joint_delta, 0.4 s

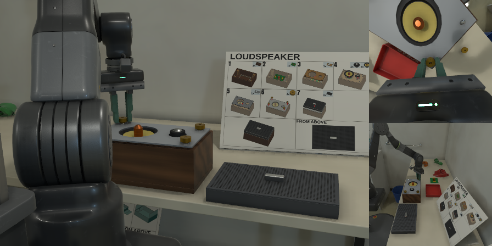R joints -27 36 88 0 56 165, 522 159 124, 0 0 -100, -67 75 0, 23. Torso joints 411. Base. Camera -392 -328 381, 91 32 -26, 32 -95 -1

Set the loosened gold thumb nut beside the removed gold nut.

R500501499500502176477 B500500500
